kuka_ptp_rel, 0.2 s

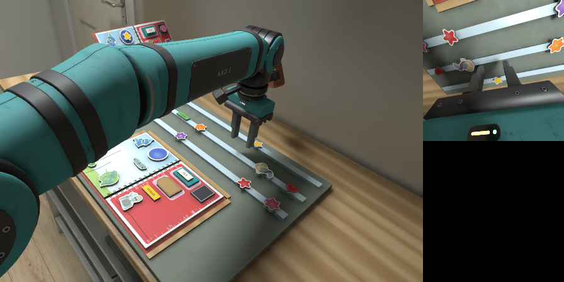R joints -8 21 75 0 84 13, 862 110 80, 0 1 -100, 8 100 1, 41. Camera 345 -199 492, 64 50 -59, 66 -74 9

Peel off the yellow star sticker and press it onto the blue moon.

PTP_REL {A1 0.70, A2 4.02, A3 -5.00, A4 0.00, A5 0.97, A6 -0.69}
